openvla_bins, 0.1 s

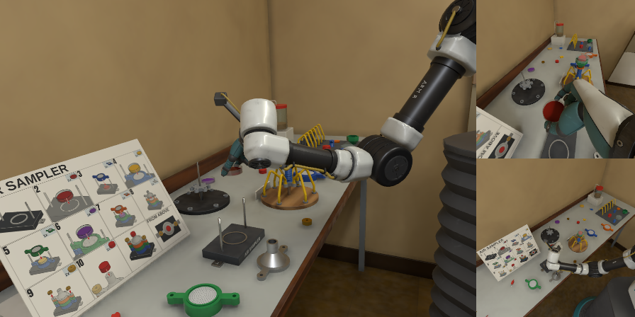R -16 23 896, -49 71 50, 47 -28 84, 32, tips 15 15 124, 15 78 125, 6 45 62, -10 43 56, -22 42 51. Base. Camera 461, -7 -96 -28

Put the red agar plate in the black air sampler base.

129 132 125 128 128 128 44 128 128 128 128 128 128 128 128 128 128 128 128 128 128 128 128 128 128
